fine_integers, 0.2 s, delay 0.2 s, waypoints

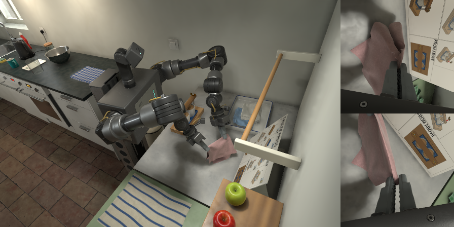R 485 -69 154, 59 3 -80, 69 -53 49, 8. L 550 39 154, 36 -36 -86, 75 -43 49, 3. Base. Camera 710 -715 1026, -40 64 -66, 90 41 -14
48460,-6860,15436,23996,13378,8141,835,55031,3872,15419,22937,12701,1943,291,0,0,0

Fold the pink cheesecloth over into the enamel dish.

48429,-6601,15514,24133,13319,8460,597,54943,4057,16102,22929,12708,1944,325,-36,0,6
